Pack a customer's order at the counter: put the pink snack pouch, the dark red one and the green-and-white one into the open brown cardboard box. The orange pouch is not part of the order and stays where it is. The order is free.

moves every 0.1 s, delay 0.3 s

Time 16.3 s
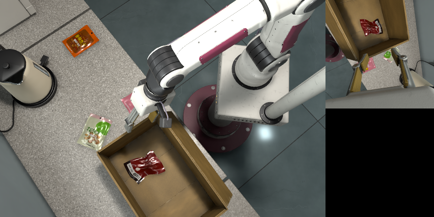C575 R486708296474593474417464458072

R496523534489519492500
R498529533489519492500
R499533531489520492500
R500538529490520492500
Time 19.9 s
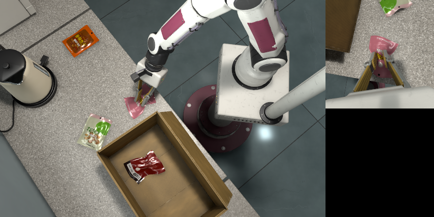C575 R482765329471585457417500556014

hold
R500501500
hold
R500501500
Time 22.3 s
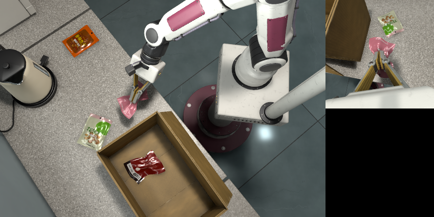C575 R477739324467582453416498555002

R498443469499495501500
R502448462500494500500
R507457453500492499500
R511466447501491498500
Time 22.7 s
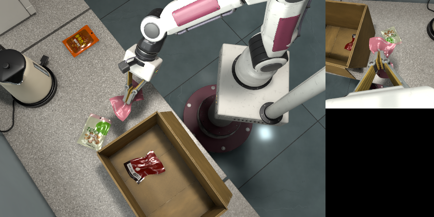C575 R475719316466581451415496553002

R515480442501489498500
R518492439502487497500
R519506439502486497500
R519517440503486496500
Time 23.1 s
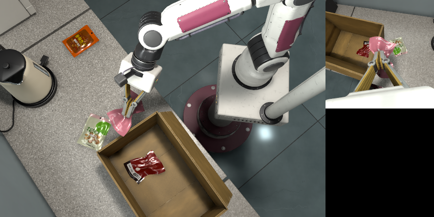C575 R477704300472582450411497545002

R517529445504486496500
R515538449504486496500
R512546456504487497500
R510551460504488497500
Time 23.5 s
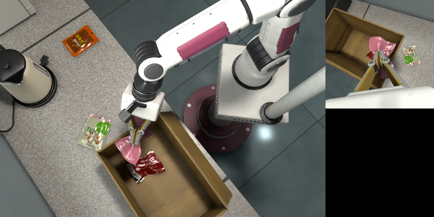C575 R484707279483585449405499530002

R509555466505489497500
R508558470505489497500
R508560474505490498500
R509561477505490498500
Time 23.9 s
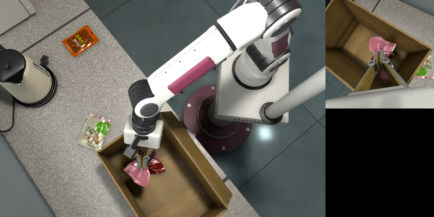C575 R488723264494588453401502515002

R510559479504491498500
R510554482504492498500
R509545486503494499500
R507535490502496499500
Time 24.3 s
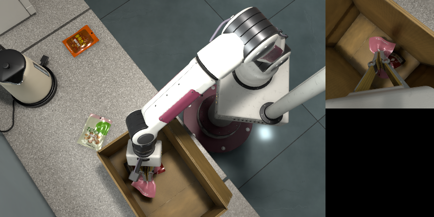C575 R491743255503591459400504503002

R505521494
hold
hold
hold
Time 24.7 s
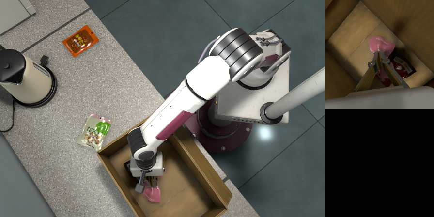C575 R494759250507592462400506496002

hold
R500500500500500500540
R500500500500500500540
R500500500500500500540
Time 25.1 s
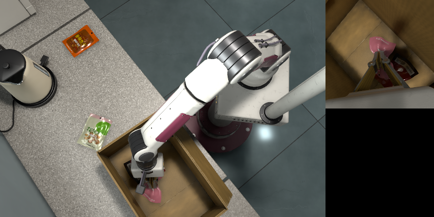C575 R494760250507592462400506496002

R500500500500500500540
R500500500500500500540
R500500500500500500538
hold
hold
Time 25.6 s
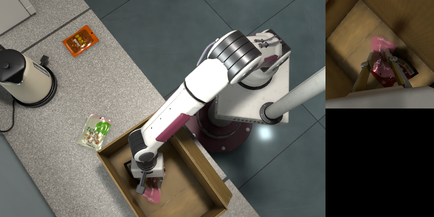C575 R494760250507592462400506496048

hold
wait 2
R495484504499502502500
R489467508497505503500
R484449513495508504500
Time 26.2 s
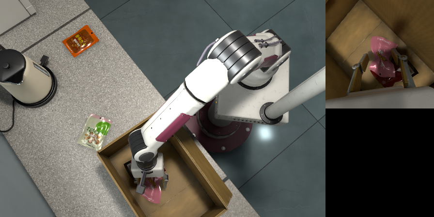C575 R494760250507592462400506496072

R481441516494509504500
R479437521493510505500
R477438525493510505500
R475441529493509504500
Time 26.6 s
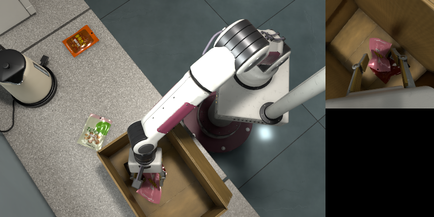C575 R490748253502591458400503502072

R473445533493509504500
R468450537494509503500
R465456542494510502500
R461465546495510501500
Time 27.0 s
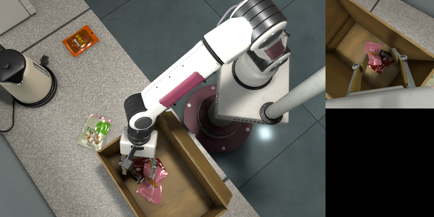C575 R482727261492587451401498513072

R459474549495511501500
R456489550496512500500
R455504550497513500500
R457522546498513499500
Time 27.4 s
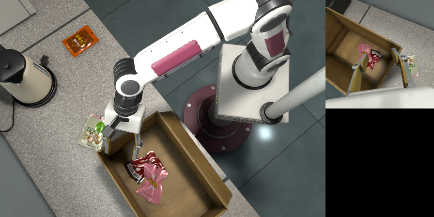C575 R470712276484583447403497525072

R462537541499513499500
R468551532499513499500
R474559525499513500500
R479564517500512500500
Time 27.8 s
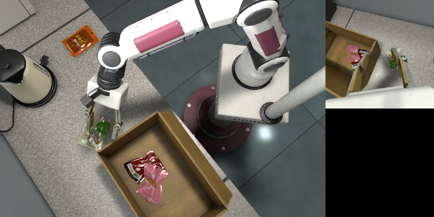C575 R455714293476581446408499539072

R483566513501512500500
R486564510501511500500
R489557508501510500500
R493538505
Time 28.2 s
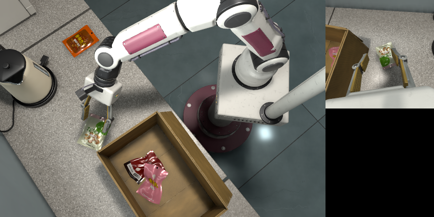C575 R446735301470581449415501552072

hold
hold
R500501500501501500500
hold
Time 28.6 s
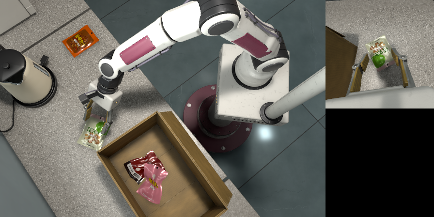C575 R442752303465581453420501560072

hold
hold
R494511492
R489522485
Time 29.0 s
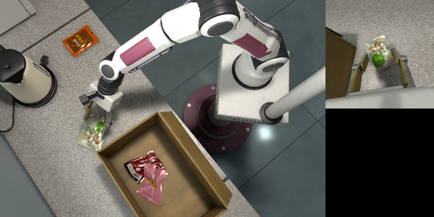C575 R442753304465582454421500561072

R488530483
R491527488499500501460
R496522493499500501460
R498516497499500501460
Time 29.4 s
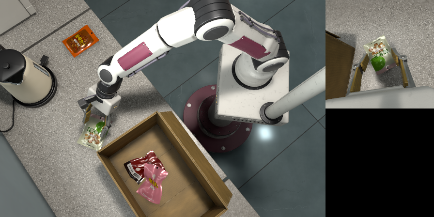C575 R440757301465582454421500561072

hold
R500504500500500500490
R500502500500500500490
R500502500500500500490
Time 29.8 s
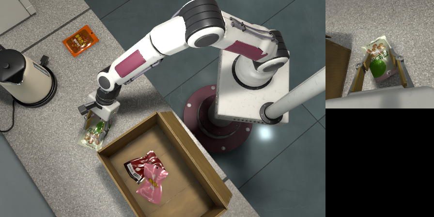C575 R438764298464581453421500561047

R500501500500500500490
R500501500500500500490
R500501500501500500490
R500501500500500500490
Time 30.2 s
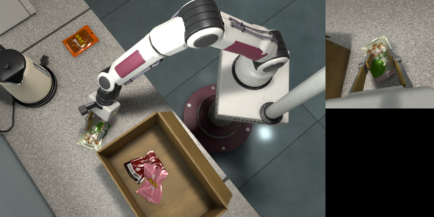C575 R438765298464581453421500561049

R500501500500500500490
R500501500500500500490
R500500500500500500492
R500500500500500499491
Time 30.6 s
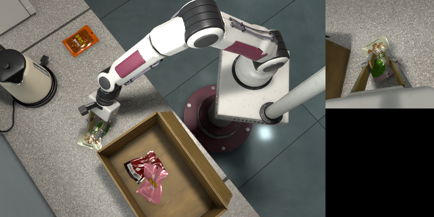C575 R438765298464581454421500561024

R500500500500500499491
R500501500500500500493
hold
hold
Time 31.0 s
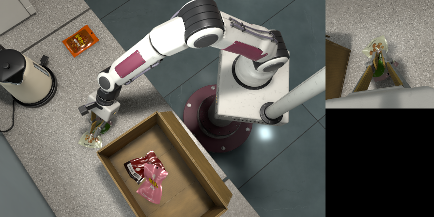C575 R438765298464581453421500561008

R500500500
hold
hold
R502492501
R504483501500500499500
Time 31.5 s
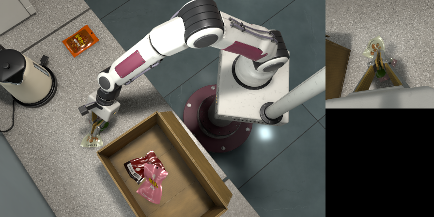C575 R438765298464581453421500561004

R507471501
R509463501500501500500
R511458501
R510459501499502500500
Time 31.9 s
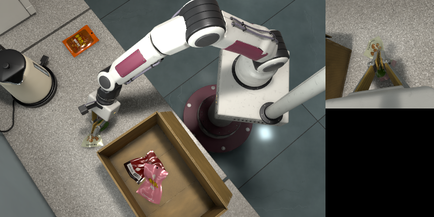C575 R439763298464581453421500561004

R506472501499501500500
R503486500
hold
hold
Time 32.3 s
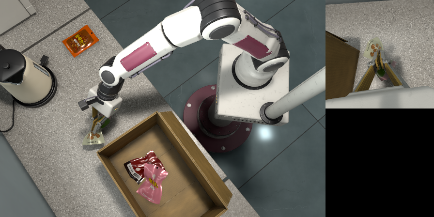C575 R442750299463581454422500562004

R500499500
hold
hold
R504484501500501501500
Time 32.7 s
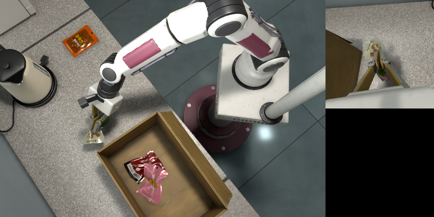C575 R443746299463580453422500562004

R508467501
R512450501499502501500
R515443500499502501500
R519439498
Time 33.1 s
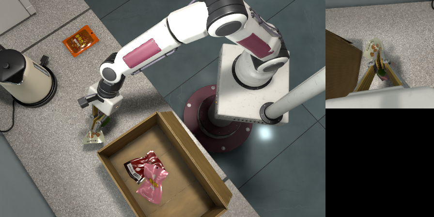C575 R443745299463580453422500562004

R522439495
R527443489501500499500
R532448482501499498500
R539457475501497497500
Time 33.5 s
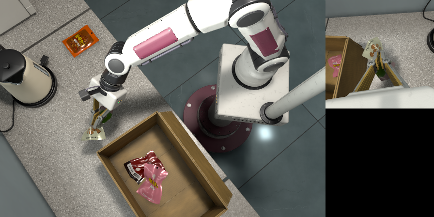C575 R448726299461579453423500564004

R544468468502495496500
R547483462503493494500
R547497459504492493500
R544514459505491493500
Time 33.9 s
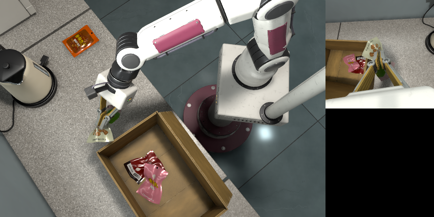C575 R459708293462580454423500563004

R540528460507490493500
R532542464508490492500
R524551469510490492500
R516558475511490492500
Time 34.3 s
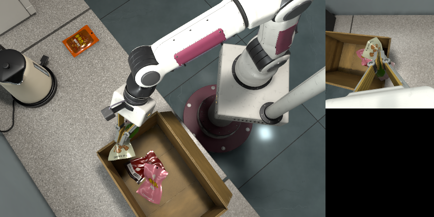C575 R475705280472585455418503557004

R510561479511491493500
R505563483512491493500
R502564486512492494500
R500562489512492494500
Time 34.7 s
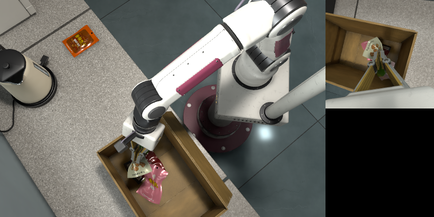C575 R484721269484591463412504547004

R499558492511493495500
R499548495509495496500
R500537496507496497500
R500522498
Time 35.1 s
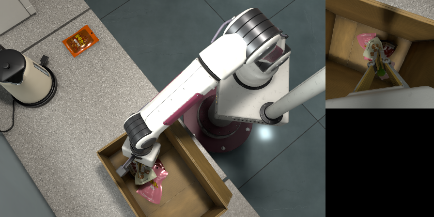C575 R485743263495597475408505539004

hold
hold
hold
hold
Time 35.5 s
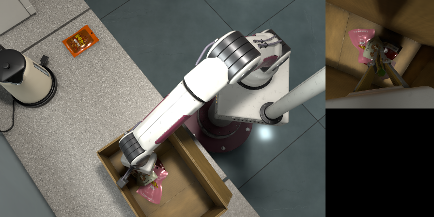C575 R485757262501599484406506534004

R500500500500500500540
R500500500500500500540
R500500500500500500540
R500500500500500500540
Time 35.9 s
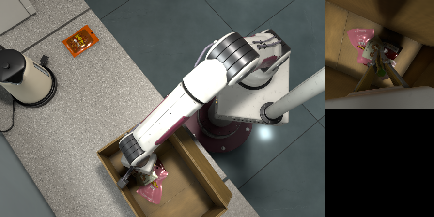C575 R485758262501599484406506534004

R500500500500500500540
R500500500500500500540
R500500500500500500526
hold
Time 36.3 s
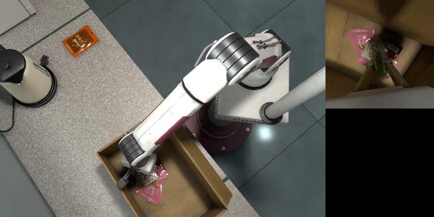C575 R485758262501599484406506534022

R500499499
R498488497495499502500
R497474494489499504500
R496459494483499506500
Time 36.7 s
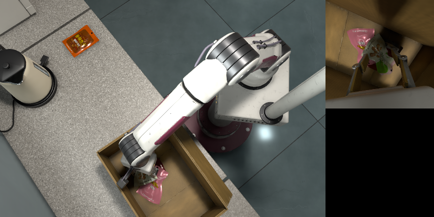C575 R485758262501599484406506534072

R496451496480499508500
R498443504480499509500
R499438512481500510500
R501435520484501508500
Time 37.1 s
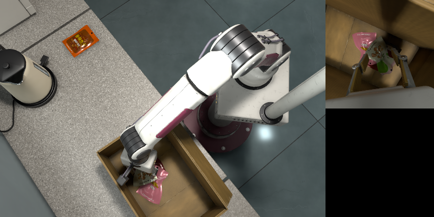C575 R484751260497597474406506532072

R502435525488501507500
R502436529493501505500
R503438530
R502443528499501502500
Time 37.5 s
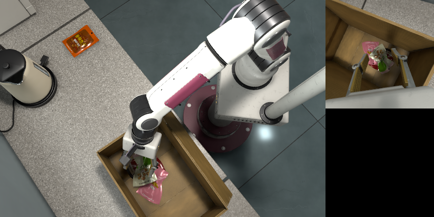C575 R484730263487587453405502531072

R502451525
R502468517
R501484509
hold
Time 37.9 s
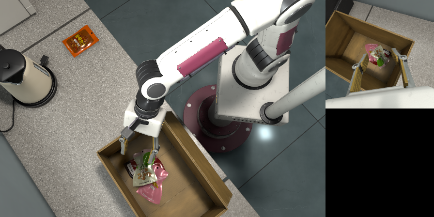C575 R484709273482583448405500532072

hold
hold
hold
hold
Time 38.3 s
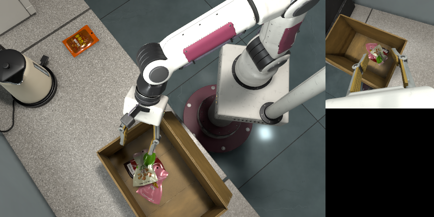C575 R485700278481583448405499533072

hold
hold
hold
hold
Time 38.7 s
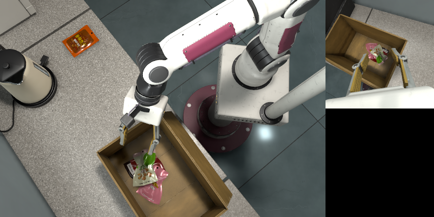C575 R485700278481583448405499533072

hold
hold
hold
hold
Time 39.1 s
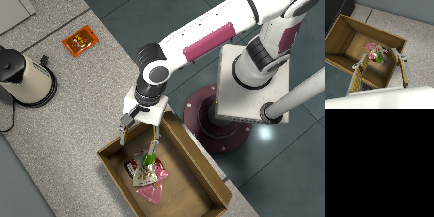C575 R485700278481583448405499533072

done
